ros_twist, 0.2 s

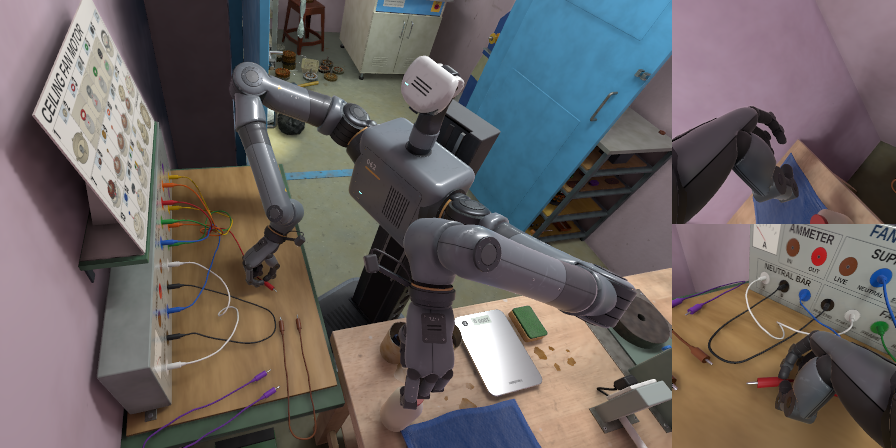R 455 -71 31, 5 36 -93, 97 -22 -3, 0, tips 16 35 107, 24 50 109, 6 44 69, -13 40 61. L 471 387 383, 3 15 -99, -61 -78 -13, 18, tips 18 -22 107, 26 -70 109, 6 -44 75, -13 -40 67. Base. Camera 754 423 951, -50 -45 -74, -78 61 16

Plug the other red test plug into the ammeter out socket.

right_twist: {linear: {x: -0.001, y: 0.000, z: 0.021}, angular: {x: 0.00, y: 0.00, z: 0.00}}
right_gripper: {position: 0.000}
right_thumb: {thumb_x: -0.001, thumb_y: -0.005, thumb_z: 0.005}
right_index: {index_x: 0.000, index_y: 0.000, index_z: 0.000}
right_middle: {middle_x: 0.000, middle_y: 0.000, middle_z: -0.014}
right_ring: {ring_x: 0.000, ring_y: 0.000, ring_z: -0.009}
left_twist: {linear: {x: 0.000, y: 0.000, z: 0.000}, angular: {x: 0.00, y: 0.00, z: 0.00}}
left_gripper: {position: 0.019}
left_thumb: {thumb_x: 0.000, thumb_y: 0.000, thumb_z: 0.000}
left_index: {index_x: 0.000, index_y: 0.000, index_z: 0.000}
left_middle: {middle_x: 0.000, middle_y: 0.000, middle_z: 0.000}
left_ring: {ring_x: 0.000, ring_y: 0.000, ring_z: 0.000}
cmd_vel: {linear: {x: 0.000, y: 0.000}, angular: {z: 0.00}}
